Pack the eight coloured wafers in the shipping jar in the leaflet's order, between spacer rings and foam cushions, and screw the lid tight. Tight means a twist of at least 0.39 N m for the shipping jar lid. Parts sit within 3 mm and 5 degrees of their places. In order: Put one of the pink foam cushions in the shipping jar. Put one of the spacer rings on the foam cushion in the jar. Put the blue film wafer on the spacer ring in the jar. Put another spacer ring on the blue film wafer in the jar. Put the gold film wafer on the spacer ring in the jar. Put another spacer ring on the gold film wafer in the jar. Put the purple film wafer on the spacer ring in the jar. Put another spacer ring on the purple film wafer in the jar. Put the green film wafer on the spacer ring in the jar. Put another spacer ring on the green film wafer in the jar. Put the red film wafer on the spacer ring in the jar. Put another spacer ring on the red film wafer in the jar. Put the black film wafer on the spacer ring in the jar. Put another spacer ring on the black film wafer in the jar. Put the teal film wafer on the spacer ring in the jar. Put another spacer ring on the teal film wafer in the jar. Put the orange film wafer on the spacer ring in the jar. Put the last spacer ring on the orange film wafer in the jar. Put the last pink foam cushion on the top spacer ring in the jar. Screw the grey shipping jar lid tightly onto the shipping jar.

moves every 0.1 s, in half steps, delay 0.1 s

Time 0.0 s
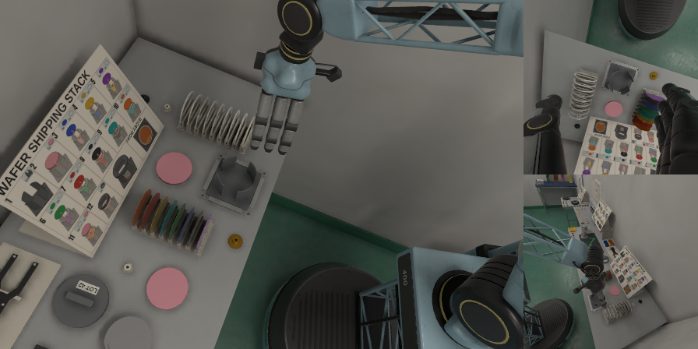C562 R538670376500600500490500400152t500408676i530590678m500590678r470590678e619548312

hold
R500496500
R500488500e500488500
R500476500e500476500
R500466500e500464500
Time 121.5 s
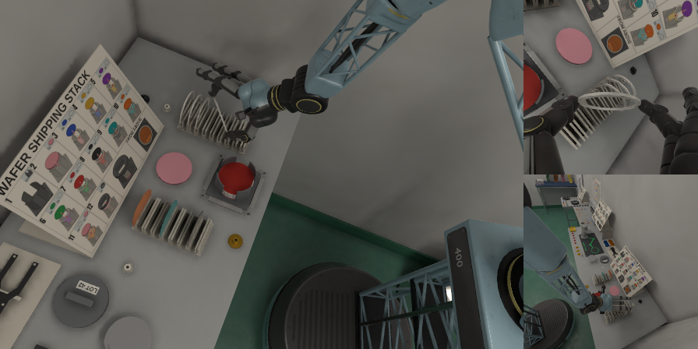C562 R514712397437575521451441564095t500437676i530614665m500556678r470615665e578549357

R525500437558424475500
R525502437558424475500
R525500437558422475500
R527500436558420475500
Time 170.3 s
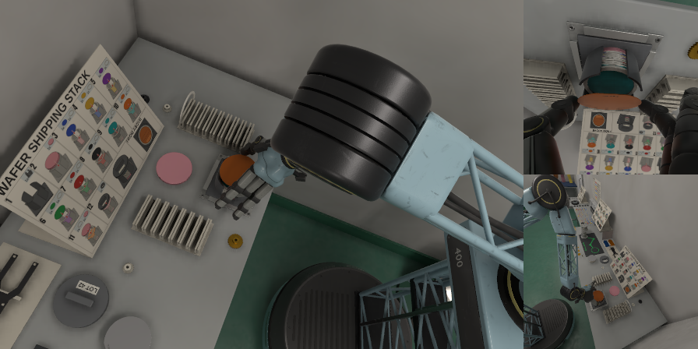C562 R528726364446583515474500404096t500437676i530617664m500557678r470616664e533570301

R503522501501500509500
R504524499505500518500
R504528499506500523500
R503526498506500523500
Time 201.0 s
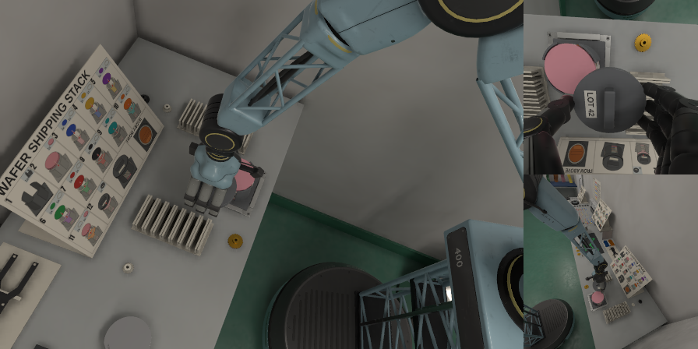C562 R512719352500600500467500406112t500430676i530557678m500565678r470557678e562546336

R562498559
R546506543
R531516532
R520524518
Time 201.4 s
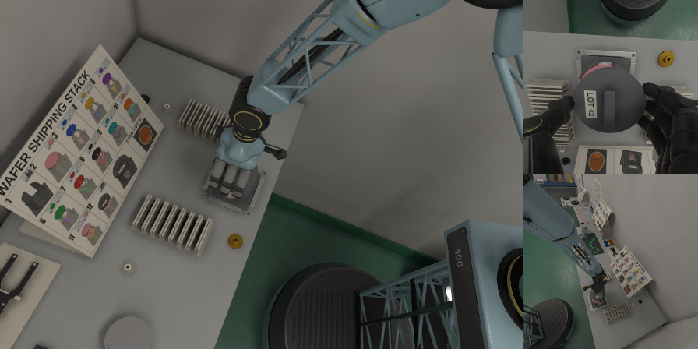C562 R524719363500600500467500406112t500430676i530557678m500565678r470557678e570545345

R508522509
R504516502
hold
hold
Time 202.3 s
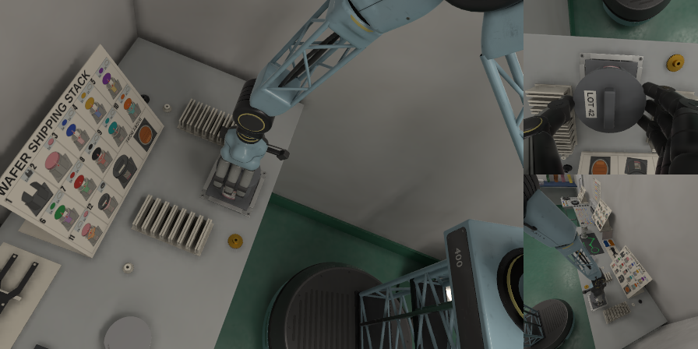C562 R526724365501600500467500406112t500430676i530557678m500565678r470557678e570548348

R499508498
R500512500
R500512500
R500512500
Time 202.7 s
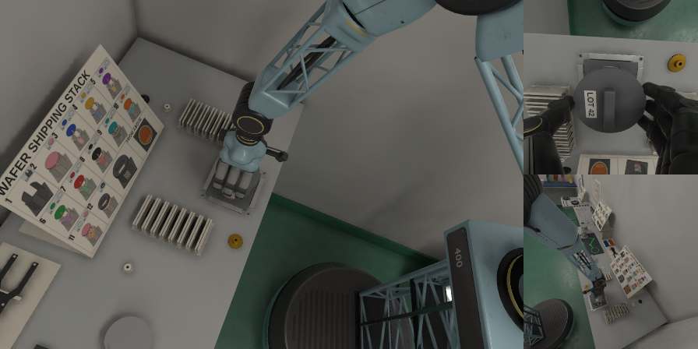C562 R526726365501600500467500406112t500430676i530557678m500565678r470557678e568550348

R500510500
R500512500
R500512500
R500512500
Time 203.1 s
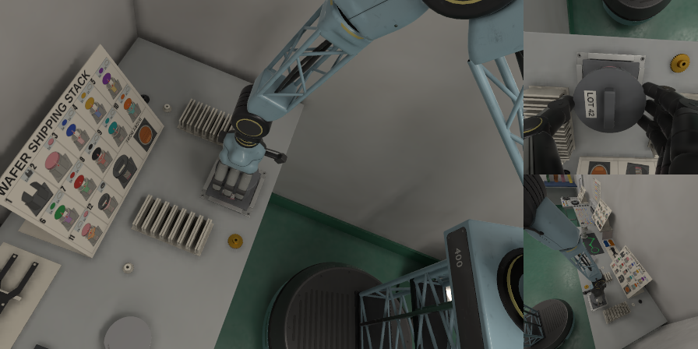C562 R526728365501600500467500406112t500430676i530557678m500565678r470557678e567552348

R500510500
R500510500
R500500500
hold
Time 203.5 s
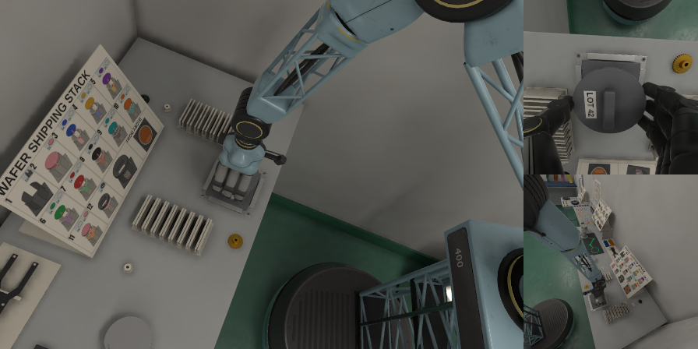C562 R526730365500600500467500406112t500429676i530557678m500565678r470557678e566553349

R500500500
hold
hold
hold
R500500500500524500500
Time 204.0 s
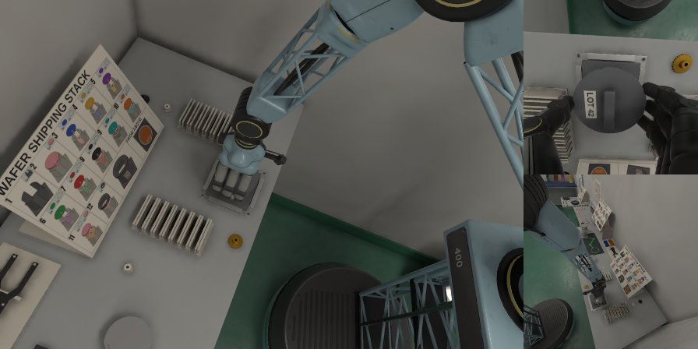C562 R526729365501600500467500406112t500429676i530557678m500565678r470557678e566553348

R498502501501552502500
R497502499501582502500
R497502499498600501500
R497502499498610501500
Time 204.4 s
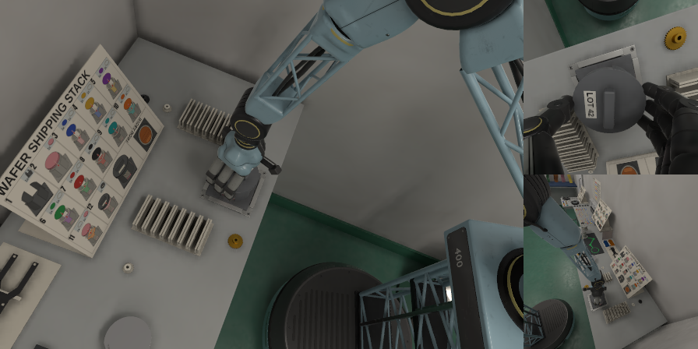C562 R526730365500600501430501428112t500429676i530557678m500564678r470557678e564552345

R497502499500612500500
R497502499500614500500
R497502499501614502500
R498502501501612502500t500525501i500490500m500488501r500489500
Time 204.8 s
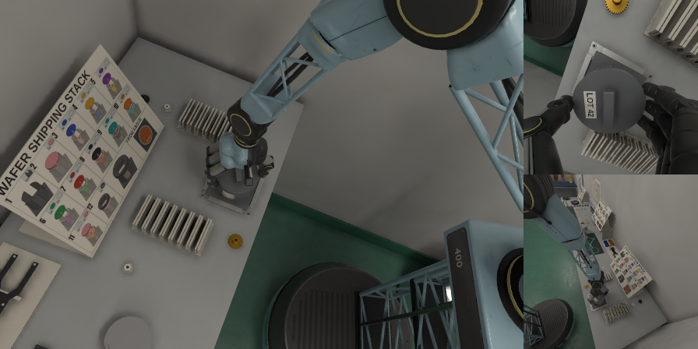C562 R526730365501600500400501502112t500429676i530556678m500564678r470557678e558553338

R497502499499612503500
R499502498499612503500
R499502498501612502500e468508454
R499502498500612500500
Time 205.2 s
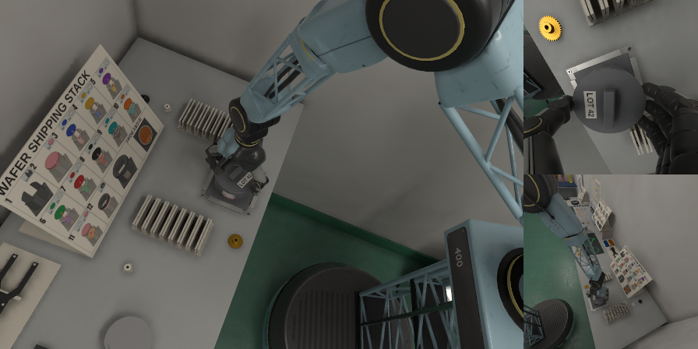C562 R526730366500600500433500575112t500429676i530557678m500565678r470557678e553553331

R499502498501612502500
R499502498501612502500
R499502498501612502500
R498502497500610500500
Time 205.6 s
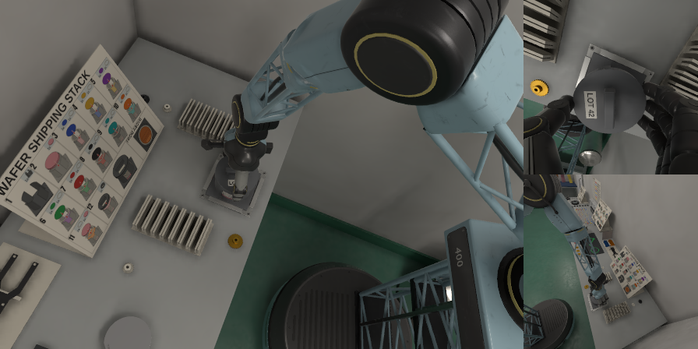C562 R526730366500600500509500600112t500430676i530557678m500565678r470557678e547556321

R498502497500608500500e465524442
R496502498500604500500
R498502497502600499500
R498502497500592500500i500487500m500486501
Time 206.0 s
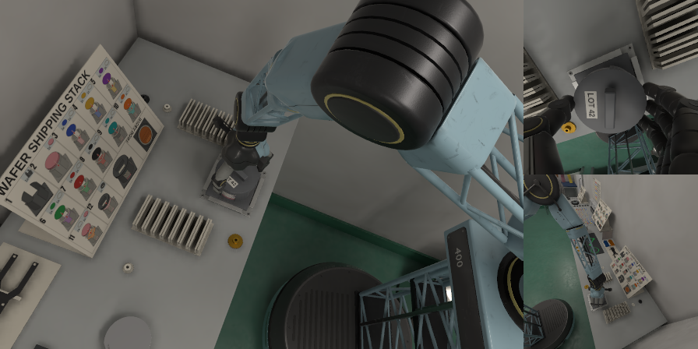C562 R527730366500600500576500564112t500431676i530558678m500566678r470558678e540560310

R498502497501582502500
R498502497500570500500
R498502497500558500500
R498502497500544500500e488516475
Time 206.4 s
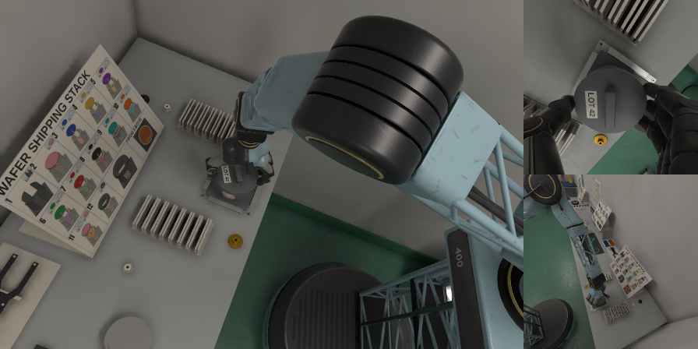C562 R527730365500600500599500513112t500431676i530558678m500566678r470558678e536564303

R498502497500534500500
R498502497500528500500
R498502497500524500500
R498502497500520500500
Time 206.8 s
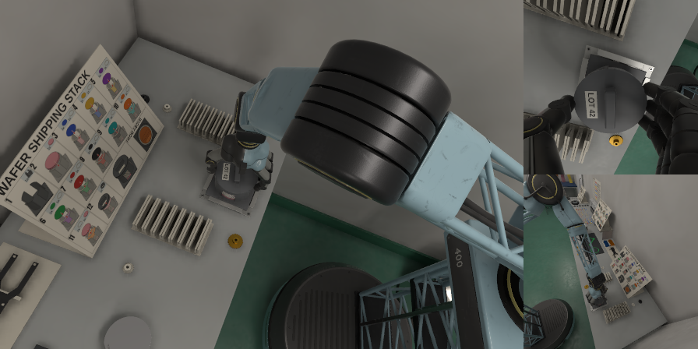C562 R527730366500600500599500488112t500431676i530558678m500566678r470559678e534566299

R498502497500518500500
R498502497500514500500
R498502497500512500500
hold
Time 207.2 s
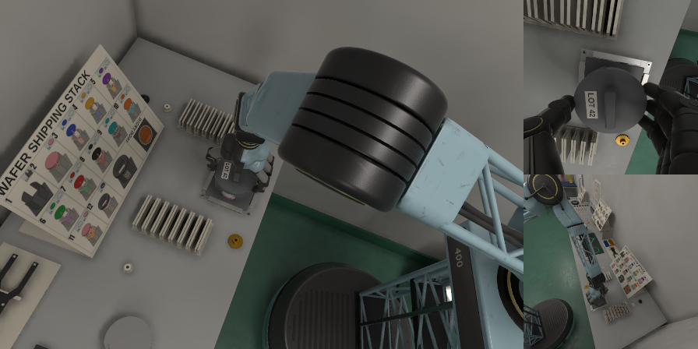C562 R527730365500600501598500478112t500431676i530558678m500566678r470559678e533567297

R498502497498508501500
R498502497498508501500
R500500500500498500500
hold
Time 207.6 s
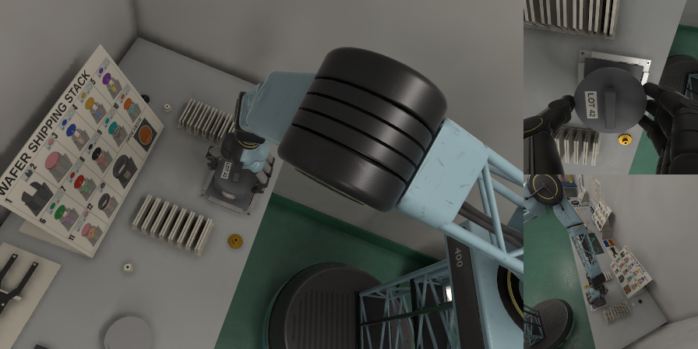C562 R527730365500600500597500475112t500431676i530558678m500566678r470559678e533567297

hold
hold
hold
Rt500511501i500493500m500493501r500493500
Rt500499500i500500501m500500501r500499500
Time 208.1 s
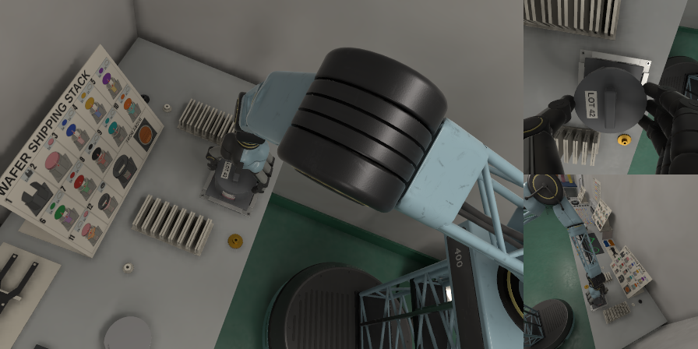C562 R527730365500600501597500476112t500431676i530558678m500566678r470559678e533567297

Ri500501500m500501500r500501500
hold
Rt500499500i500501500m500501500r500501500
hold
Rt500495500i500505500m500504500r500505500
Rt500493500i500512500m500507500r500512500
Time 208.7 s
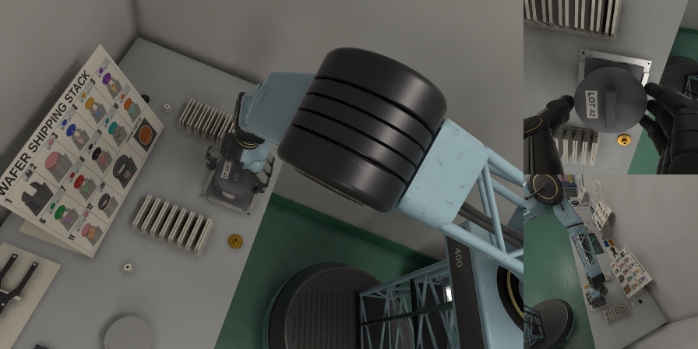C562 R527730365500600501597500477117t500429676i530561678m500569678r470561678e533567297

Rt500493500i500514500m500510500r500515500
Rr500510500
Rt500499500m500503500
Rm500499500
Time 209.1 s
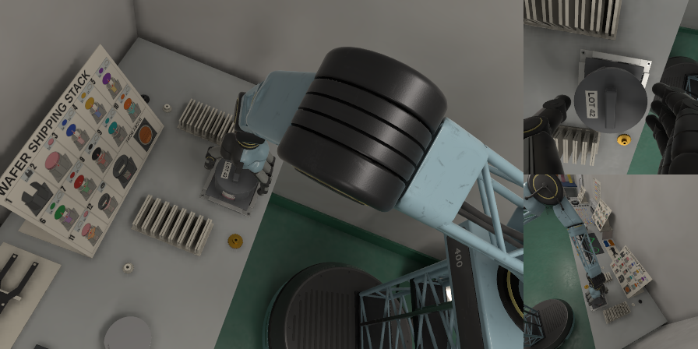C562 R527730365500600501597500477134t500422676i530575679m500579678r470575679e533567297

Rm500498500
Rm500497500
R500492500
R500478500
R502456499
R505434497
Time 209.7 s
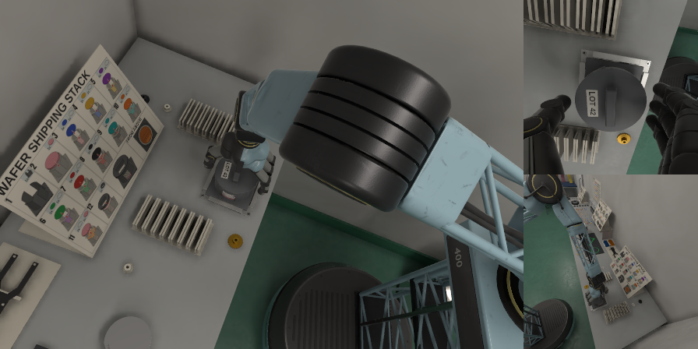C562 R527728366500600501597500477130t500422676i530575679m500576678r470575679e534566297

R509418496
R520410494
R529412490e533436460
R540418487
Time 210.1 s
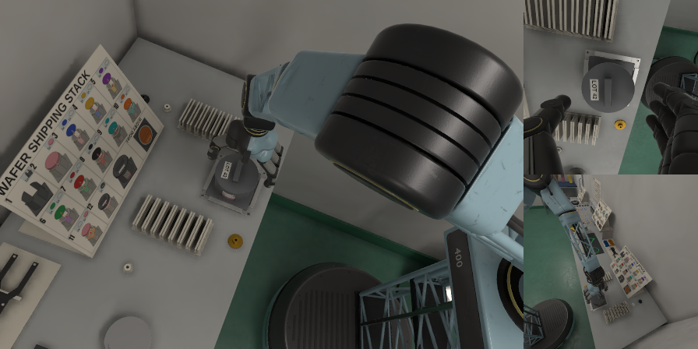C562 R529713365500600501597501477130t500422676i530576679m500576678r470575679e539553292

R540436485
R539458486
R528478491
R515492497
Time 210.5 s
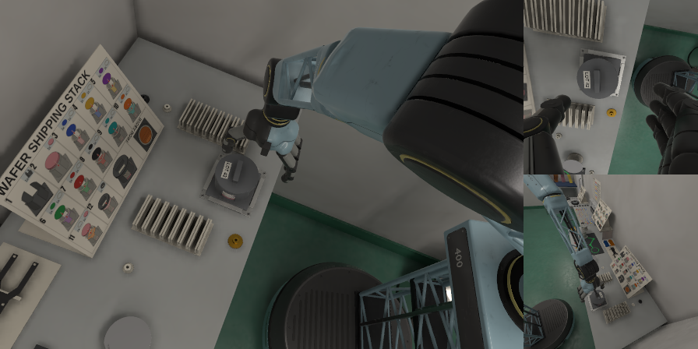C562 R537699362499600501597501477130t500422676i530576679m500576678r470575679e547542286

hold
hold
hold
hold
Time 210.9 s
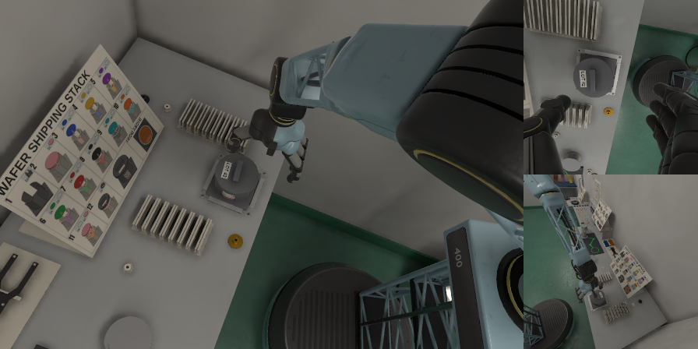C562 R539698361500600501597500477130t500422676i530576679m500576678r470575679e548541286

hold
hold
hold
hold
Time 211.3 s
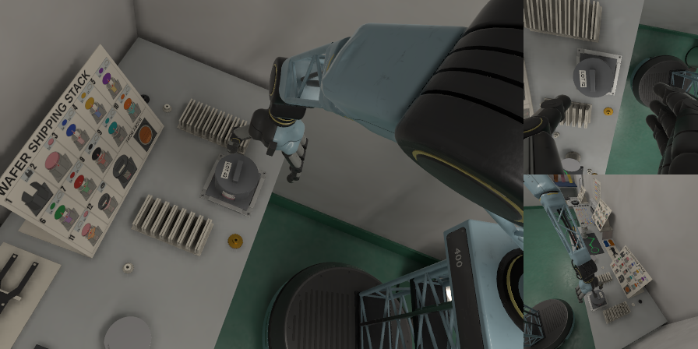C562 R539698361500600501597500477130t500422676i530576679m500576678r470575679e548541286

hold
hold
hold
hold
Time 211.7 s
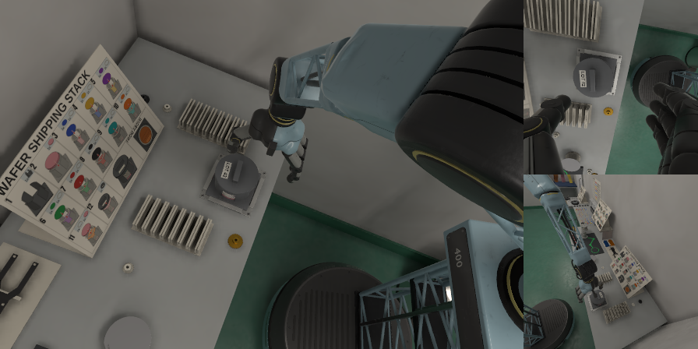C562 R539698361500600501597500477130t500422676i530576679m500576678r470575679e548541286

done
